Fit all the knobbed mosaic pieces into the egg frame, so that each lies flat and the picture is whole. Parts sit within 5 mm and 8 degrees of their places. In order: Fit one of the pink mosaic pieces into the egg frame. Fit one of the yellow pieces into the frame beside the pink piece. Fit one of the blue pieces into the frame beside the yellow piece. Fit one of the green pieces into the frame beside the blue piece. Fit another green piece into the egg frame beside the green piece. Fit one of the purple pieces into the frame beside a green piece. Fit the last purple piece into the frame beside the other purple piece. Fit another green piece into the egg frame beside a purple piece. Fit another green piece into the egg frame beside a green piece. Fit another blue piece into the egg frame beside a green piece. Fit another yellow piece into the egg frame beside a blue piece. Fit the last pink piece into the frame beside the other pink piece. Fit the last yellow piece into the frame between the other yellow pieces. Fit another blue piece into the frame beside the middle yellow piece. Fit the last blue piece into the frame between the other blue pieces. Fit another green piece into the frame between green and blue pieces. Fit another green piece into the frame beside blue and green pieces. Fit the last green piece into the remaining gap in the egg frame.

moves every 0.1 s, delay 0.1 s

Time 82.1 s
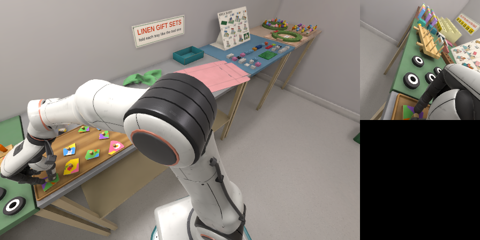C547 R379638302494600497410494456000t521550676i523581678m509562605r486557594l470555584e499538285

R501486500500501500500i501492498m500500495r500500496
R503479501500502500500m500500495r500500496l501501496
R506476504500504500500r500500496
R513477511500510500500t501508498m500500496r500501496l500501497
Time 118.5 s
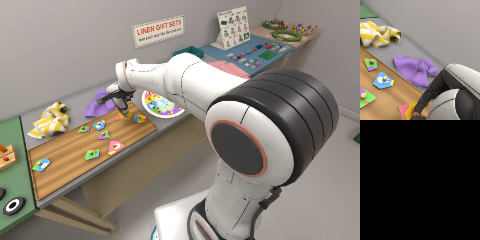C547 R434626380495600503437494578000t522553676i523582678m509564589r486560580l469560572e524532278

R518500526501523499500
R519500527501524499500
R520499530501526499500
R522498532501528498500
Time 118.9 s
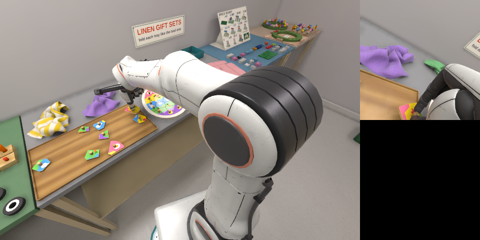C547 R442626392496600504470495595000t522553676i523582678m509564589r486560580l469560572e521533282

R522499533501529498500
R523499534502531498500
R524499535502531498500
R523499535501531499500
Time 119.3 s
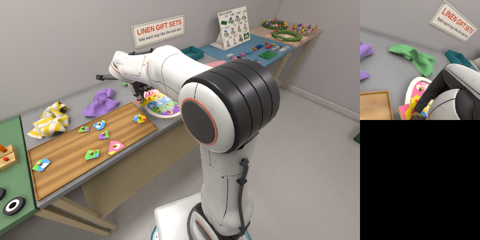C547 R451626407500600505514495599000t522553676i523582678m509564589r486560580l469560572e514535291

R524500535500531499500
R524500535500531498500
R523500534501531498500
R523500534501531498500
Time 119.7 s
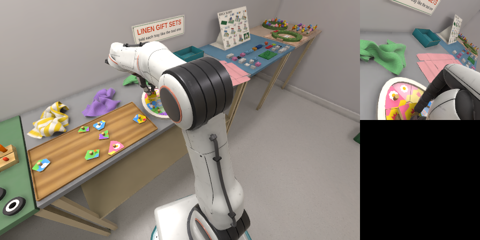C547 R461626422502600504558495582000t522553676i523582678m509564589r486560580l469560572e504543306

R523500533500529499500
R522500532500528499500
R519503527500524499500
R515508521500520499500
